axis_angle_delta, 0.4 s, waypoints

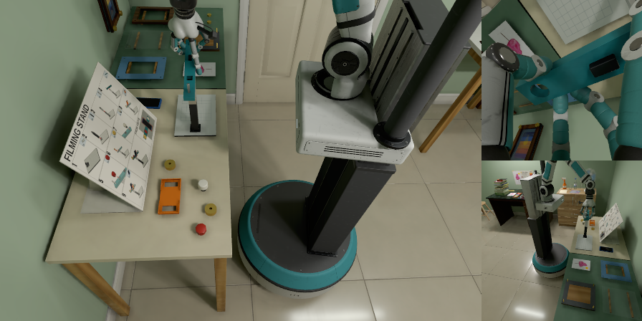R 530 -169 1056, 7 -27 -96, 98 22 1, 26, tips 0 -29 144, 98 -32 141, 9 14 144, -12 13 144, -89 -29 145. Base. Camera 281 753 1647, 3 -62 -78, -99 -11 5

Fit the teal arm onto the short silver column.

position: 0.3 -2.1 0.0; rotation: 0.98 0.21 -0.04 8.8; gripper: 1.1; thumb: 0.0 4.5 -3.7; index: 0.1 0.0 -0.1; middle: 0.2 -3.1 -1.8; ring: 0.2 -3.1 -2.0; little: 0.0 0.0 0.0
base: 0.0 0.0 0.0
